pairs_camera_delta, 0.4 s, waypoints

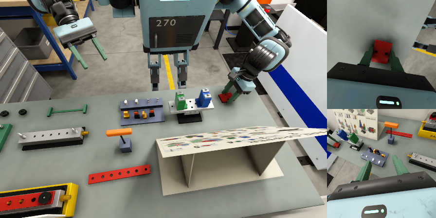R -229 -160 518, 49 84 21, -75 54 -39, 59. L 293 -59 715, -26 59 76, -22 -81 55, 45. Base. Camera 566, 2 -57 -82

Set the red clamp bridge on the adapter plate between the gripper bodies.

L: position x=-9 y=-21 z=-39 rotation rx=-0.1 ry=+0.1 rz=+0.2 grip=-10 | base forward=+0 left=+0 turn_left=+0.0
